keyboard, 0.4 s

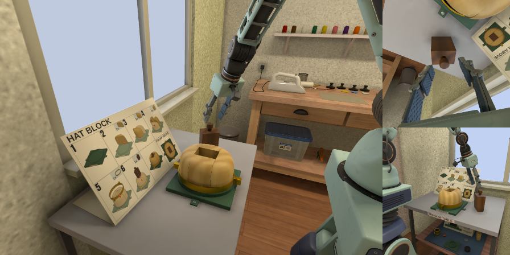R 97 304 744, -20 92 34, -88 -1 -47, 60. Base. Camera 496, 1 43 90, 100 -2 0

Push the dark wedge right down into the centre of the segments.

> f12 w14 i1 e2
